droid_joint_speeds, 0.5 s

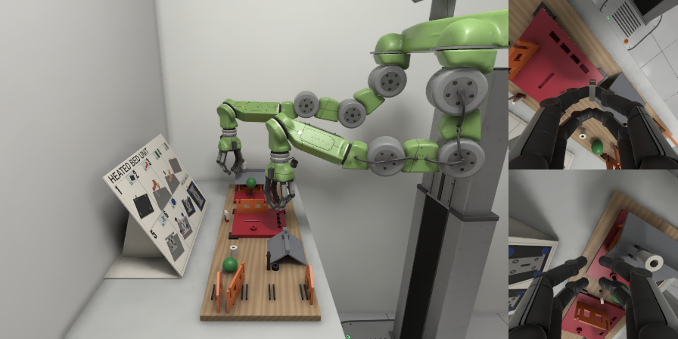R joints 9 44 45 2 144 111 -72, 668 -291 143, 0 0 -100, -89 -46 0, 16, tips 18 -16 147, 18 16 146, -18 15 146, -18 -15 146. L joints -20 -12 84 36 52 -138 27, 496 48 138, 0 1 -100, -70 71 0, 0, tips 18 6 146, 18 -10 146, -18 -6 145, -18 4 145. Torso joints 804. Base. Camera 596 977 582, -2 -94 -33, -100 2 -1

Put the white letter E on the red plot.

[0.00, -0.02, -0.06, 0.09, -0.01, 0.02, -0.01, 0.87, 0.000, 0.000, 0.000, 0.000, 0.000, 0.000, 0.000, 0.000, 0.000, 0.000, 0.000, 0.000, -0.40, 0.36, -0.13, -0.49, -0.29, 0.44, 1.35, 1.00, 0.000, 0.000, 0.000, 0.000, 0.000, 0.000, 0.000, 0.000, 0.000, 0.000, 0.000, 0.000, 0.013, 0.000, 0.000, 0.000]
